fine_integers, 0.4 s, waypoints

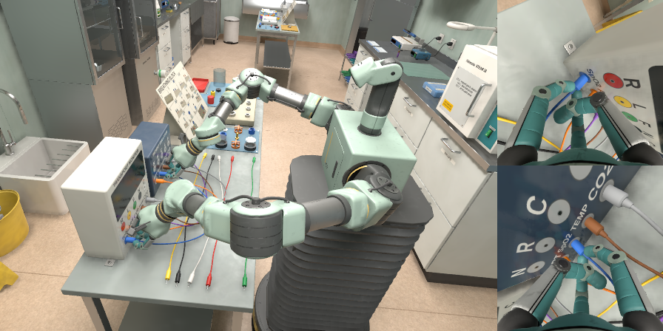R 667 -98 915, 67 0 -74, -74 -1 -67, 21, tips 0 28 103, 9 10 146, -9 10 146. L 671 226 916, 66 -3 -75, 75 -3 66, 23, tips 0 -29 103, 9 -13 146, -9 -12 146. Base. Camera 357 798 1614, 0 -82 -58, -100 -6 7
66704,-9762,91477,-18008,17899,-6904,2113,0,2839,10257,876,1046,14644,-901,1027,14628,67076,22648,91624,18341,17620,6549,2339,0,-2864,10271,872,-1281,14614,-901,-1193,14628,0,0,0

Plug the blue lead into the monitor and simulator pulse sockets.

66240,-9906,90836,-17898,17810,-7030,167,0,2861,10233,-622,-59,13712,574,-15,13767,66484,22788,90943,18249,17532,6670,286,0,-2855,10277,-472,-149,13857,517,-57,13833,100,6,-5
